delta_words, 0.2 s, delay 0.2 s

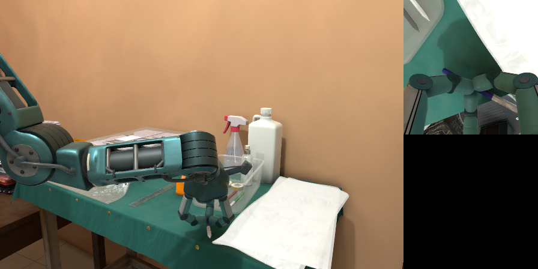R 17 325 611, 6 94 33, -16 34 -93, 2, tips 0 -4 136, 9 5 137, -12 7 137. Camera 351, 0 21 98, 100 0 0

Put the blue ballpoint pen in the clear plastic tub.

R right 3 up 76 away 11 cw 2 close 2t500504497i491495494m507496495
